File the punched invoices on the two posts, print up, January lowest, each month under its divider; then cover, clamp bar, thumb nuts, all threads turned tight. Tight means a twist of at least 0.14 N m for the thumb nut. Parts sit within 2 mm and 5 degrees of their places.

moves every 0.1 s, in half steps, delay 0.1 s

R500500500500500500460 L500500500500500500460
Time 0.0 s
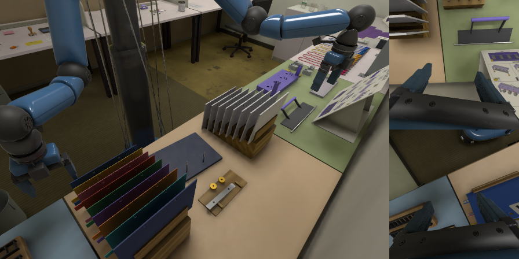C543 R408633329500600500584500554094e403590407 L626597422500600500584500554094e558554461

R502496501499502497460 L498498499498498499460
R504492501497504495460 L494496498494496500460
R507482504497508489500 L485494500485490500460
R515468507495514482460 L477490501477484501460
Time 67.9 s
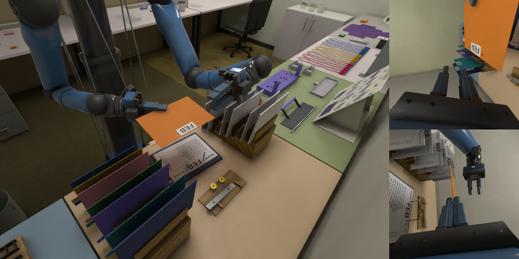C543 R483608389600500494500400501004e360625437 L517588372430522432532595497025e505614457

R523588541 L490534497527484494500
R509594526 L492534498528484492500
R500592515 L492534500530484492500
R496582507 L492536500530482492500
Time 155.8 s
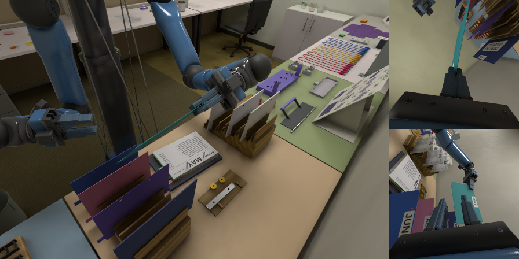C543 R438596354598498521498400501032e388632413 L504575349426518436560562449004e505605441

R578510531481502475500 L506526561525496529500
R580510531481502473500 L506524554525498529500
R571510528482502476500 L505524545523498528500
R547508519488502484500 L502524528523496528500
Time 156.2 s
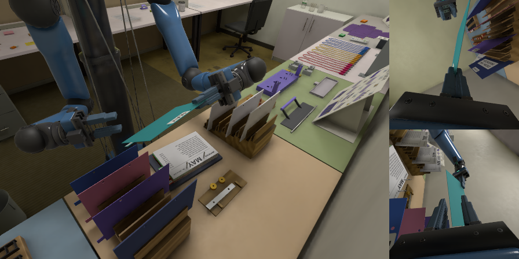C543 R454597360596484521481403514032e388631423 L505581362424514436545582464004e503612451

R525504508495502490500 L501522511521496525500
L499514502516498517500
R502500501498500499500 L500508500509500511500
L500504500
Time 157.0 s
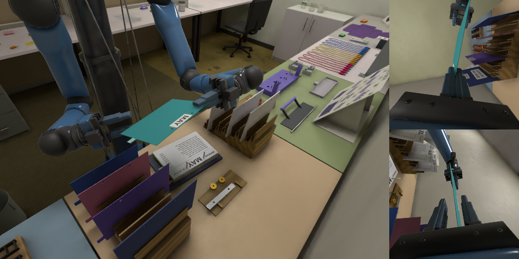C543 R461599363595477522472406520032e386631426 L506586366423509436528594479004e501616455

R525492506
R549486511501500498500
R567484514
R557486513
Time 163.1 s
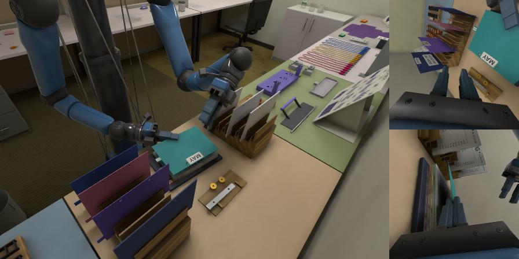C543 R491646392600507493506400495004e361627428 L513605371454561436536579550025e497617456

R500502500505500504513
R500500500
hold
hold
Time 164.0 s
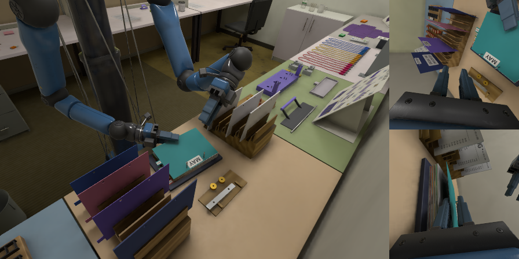C543 R491647392599510493510401490017e362627428 L513605371454561436536579550025e497617456

R463494503499498502500 L503496524495496503500
R448492505 L507494552488492505500
R446490506500496500500 L511490579481488507500
R467476506497496497500 L515488593478486510500
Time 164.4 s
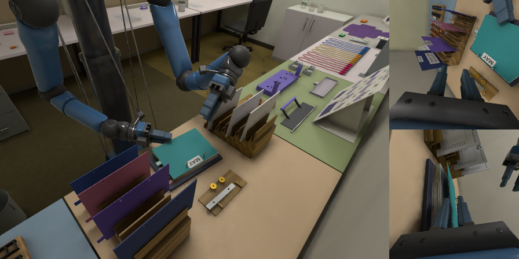C543 R483646392599511495511401490017e357624433 L514604379456556430532583546031e496620461

R492458506490494497503 L516488597477484512500
R513434512483490495500 L517488595478484510500
R525410520475486492500 L515488593478484510500
R533400529473482492500 L516488591478484510500
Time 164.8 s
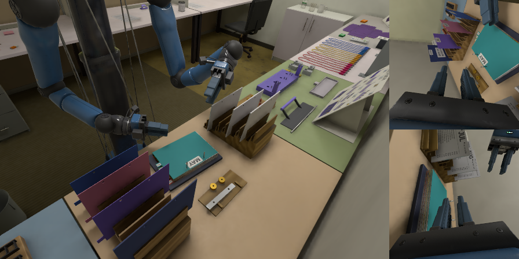C543 R482634395600508500508400501020e355623437 L517601400462539416520592534031e487628478

R539402535471482491500 L516488589478486510500
R542402540472482489500 L516488589478486510500
R542406540474482490500 L516488591478486510500
R548418536471482491500 L517488595478484510500
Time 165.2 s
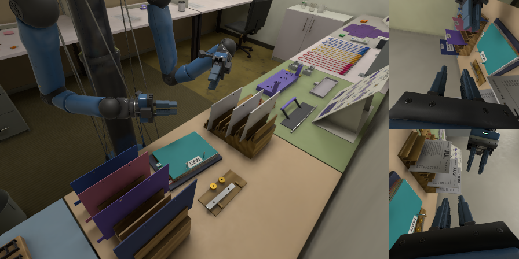C543 R490612403599502513499403523020e360626430 L521598420470522407510598520031e476631489

R556436530469482491500 L518488596478484510500
R567462521469482491500 L516490589479486508500
R576486513469482491500 L514492576481488507500
R579496508469480491500 L510494549488492505500
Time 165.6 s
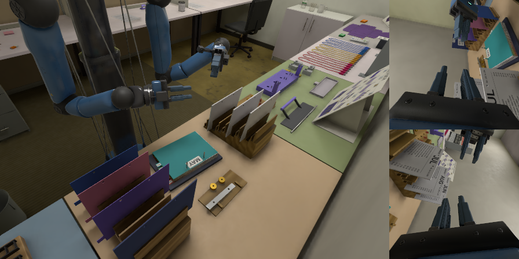C543 R504601409597499526488411544020e375631421 L524596441480504402502600504031e466632492

R576500505469480491500 L506498521495498503500
R567500494469482491500 L503500505
R557500484469482491500
R548500475469482491500
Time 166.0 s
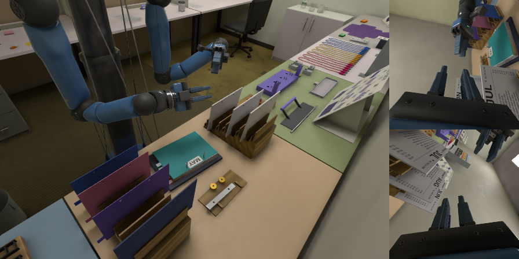C543 R520601409592500540474425560020e395631413 L525595445482500402500600500031e465632492

R539502468469480491500
R537502463469480491500
R538502464469482491500
R538502464469482491500
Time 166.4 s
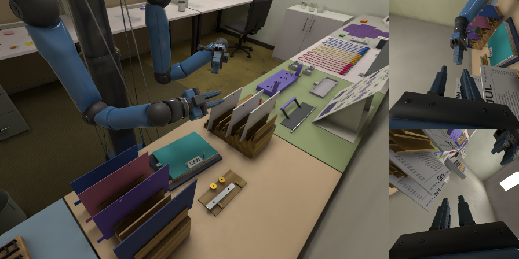C543 R529601402585504553458443571020e411628405 L525595445482500402500600500031e465632492

R537502463469482491500
R536502465468482490500
R536504465468482490500
R537510463469482492500
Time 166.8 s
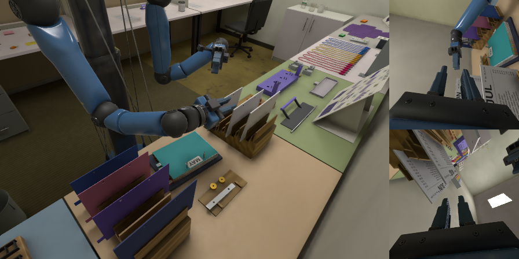C543 R538602394577511563444465575020e425622395 L525595445482500402500600500031e465632492

R537516461469482492500
R537522463469484491500
R533524468471484491500
R522518477479488493500
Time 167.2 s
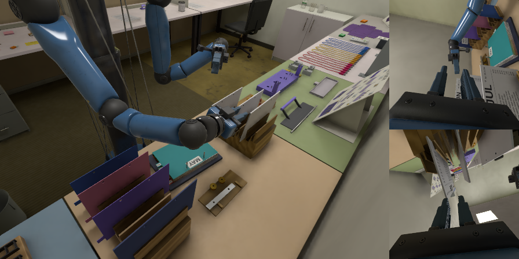C543 R547607385568523570430489571020e440609385 L525595445482500402500600500031e465632492

R512508489487494496500
R504502495494498500500
R500500500
hold
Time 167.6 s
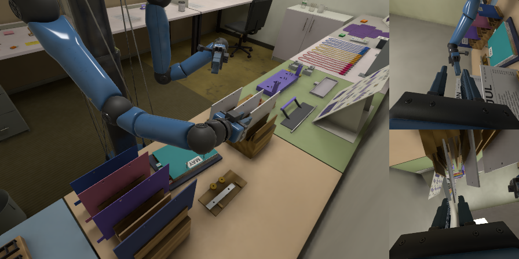C543 R548608383566526571428494569020e442606383 L525595445482500402500600500031e465632492

hold
R508502507
R517506518
R532512537
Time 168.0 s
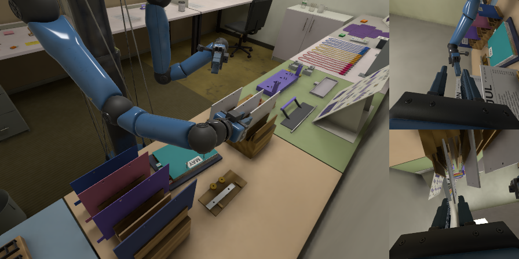C543 R549608384566526571428494569020e443606383 L525595445482500402500600500031e465632492

R545516550
R539514542
R524510524
R510504509
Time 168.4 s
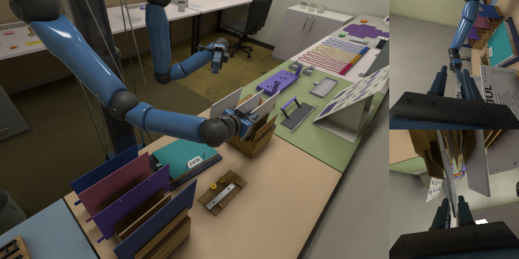C543 R558612393566526571428494569020e447604387 L525595445482500402500600500031e465632492

hold
hold
R498500499500500500479
hold
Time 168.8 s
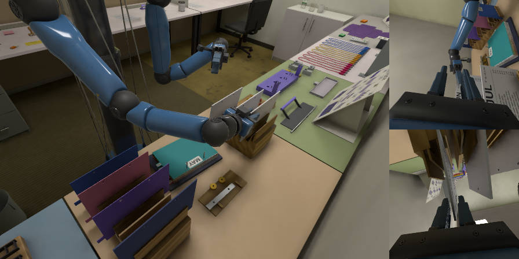C543 R558612394566526571428494569020e448603387 L525595445482500402500600500031e465632492

hold
hold
hold
hold
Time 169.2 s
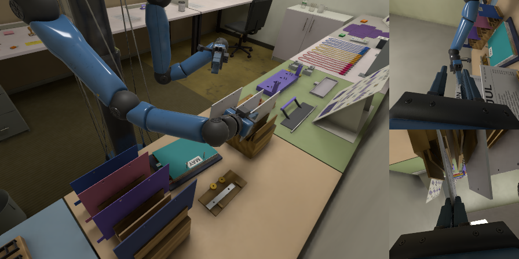C543 R558612394566526571428494569008e448603387 L525595445482500402500600500031e465632492

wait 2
R498488499
R497474497
R497444491
R494418486501500498500
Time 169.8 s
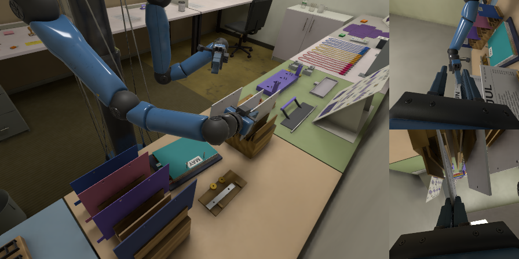C543 R558609394566526571428494569008e448603387 L525595445482500402500600500031e465632492

R490402484
R490400484
R490402484502500501500
R486414485505500504500
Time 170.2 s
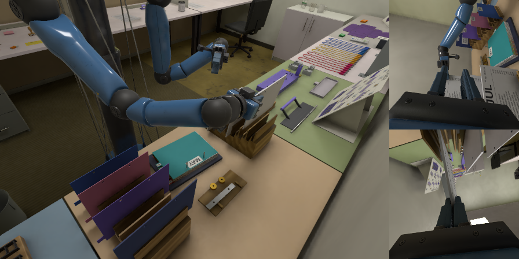C543 R556590390566526570428494570008e450599384 L525595445482500402500600500031e465632492

R475442486512500508500
R462470486521502515500
R452490485525504520500
R447496483528504523500
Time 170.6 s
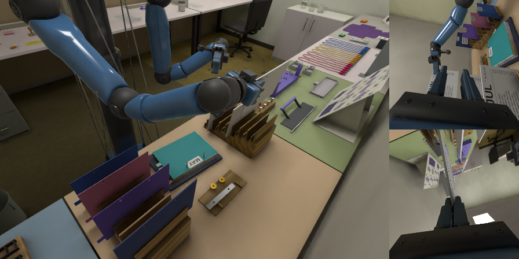C543 R551576387565525572430483569008e451597380 L525595445482500402500600500031e465632492

R446498485528504523500
R446498485528502523500
R446504485528502525500
R446508485528504525500 L499500497498500499500
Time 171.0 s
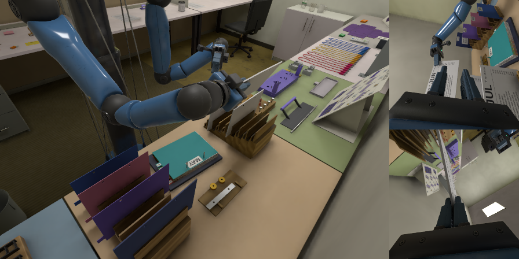C543 R539576383563521575438456565008e444602378 L525595445482500402500600500031e465632492

R446512485528504523500 L496504486492500498500
R446516485528502523500 L491508470487500494500
R444518485528502523500 L483512447478498489500
R447518483528504523500 L478516430471498487500
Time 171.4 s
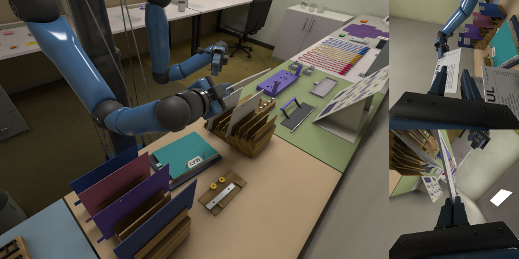C543 R527579380561518577450432555008e437608378 L524596442482495402503600495031e462632492

R452520485528504523500 L476520423467500486500
R459520489528504523500 L477520426467500486500
R476518495526504523500 L480516442474498488500
R490516497524502522500 L488512459482498490500
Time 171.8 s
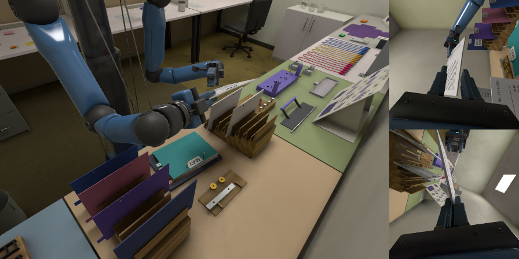C543 R516583376561512578466414540008e429613379 L519600425481474405513595471031e453631494

R498510499518502516500 L494508477489500495500
R500504500512502510500
L498498499
R499500502
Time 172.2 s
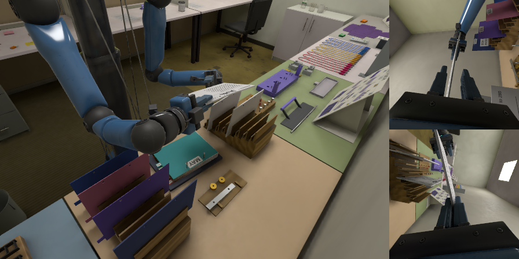C543 R515586376561509579479406528008e427615379 L517602420480467408518591463031e453631496

hold
L500500500
R500498500 L501500498
L497496489
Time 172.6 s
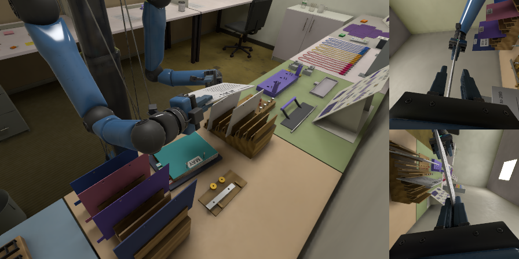C543 R515586376561509579479406527008e427615380 L517602420480467408518591463031e453631496

L494490477
L489480455503498499500
L484474436504498499500
L487480446
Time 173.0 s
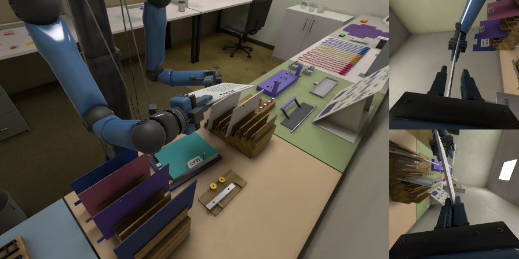C543 R515586376561509579479406527008e427615380 L516600414480468408518592464031e454631496

L491488468502500501500
L496494486
hold
hold
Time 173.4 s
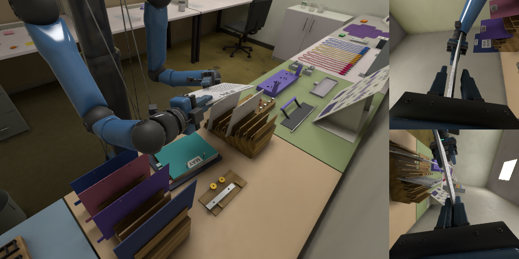C543 R515586376561509579479406527008e427615380 L514597405480469407518592466031e456631497

L499498502500500500468
hold
L500500500
hold
hold
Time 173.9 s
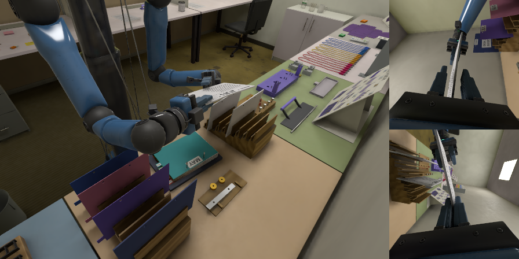C543 R515586376561509579479406527008e427615380 L514597405480469407518592466026e456631497

hold
hold
hold
R500500500500500500518
hold
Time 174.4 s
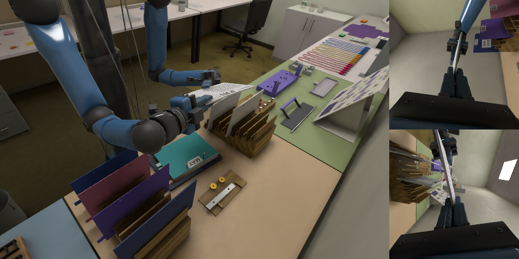C543 R515586376561509579479406527008e427615380 L514597405480469407518592466008e456631497

hold
hold
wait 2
R499498497
R492494487
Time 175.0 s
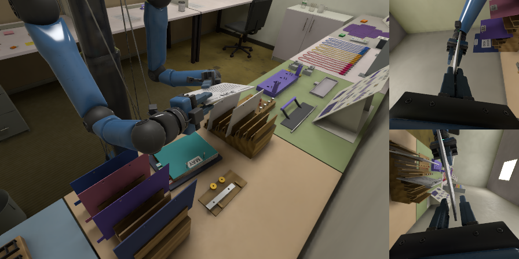C543 R515586376561509579479406527026e427615380 L514597405480469407518592466008e456631497

R484492472
R476488451 L497500501
R469484438 L495502503
R476488455 L486508512506500502500
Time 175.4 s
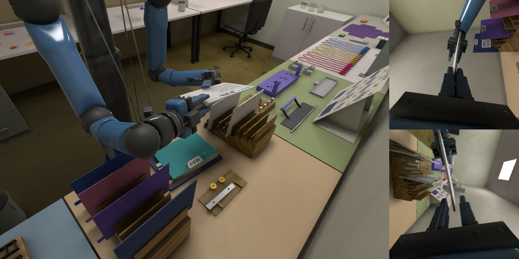C543 R511584368561509579479406527026e426612374 L514597406480469407518592466008e456631497

R491496482 L475516521513498506500
R498496499 L464522522520498510500
R499498502 L452524512525500514500
R497506501498504506500 L443522487530500518500
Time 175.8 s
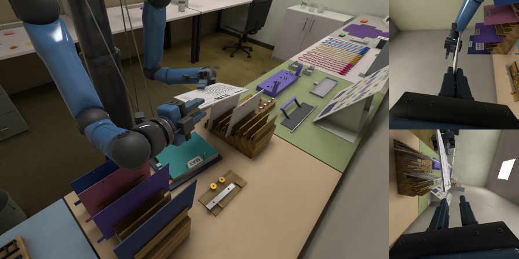C543 R509583363561509579479406527026e426611372 L509600409482477404514596475008e449630500

R498514499498508512500 L437520460530498518500
R498524499496512520500 L436534449523498513500
R497532501492514525500 L440552450516500509500
R497534503491516529500 L449572461509500505500
